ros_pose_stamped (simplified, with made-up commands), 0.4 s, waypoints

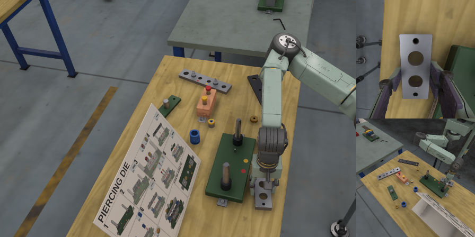R 527 207 21, 0 0 -100, 98 18 0, 52. Base. Camera 520 863 1048, 26 -63 -73, -95 -30 -8
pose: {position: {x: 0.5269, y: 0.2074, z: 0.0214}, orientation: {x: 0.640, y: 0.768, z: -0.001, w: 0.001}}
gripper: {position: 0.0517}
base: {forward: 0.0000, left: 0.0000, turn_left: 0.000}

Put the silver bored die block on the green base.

pose: {position: {x: 0.5263, y: 0.2035, z: 0.0319}, orientation: {x: 0.640, y: 0.768, z: -0.001, w: 0.001}}
gripper: {position: 0.0419}
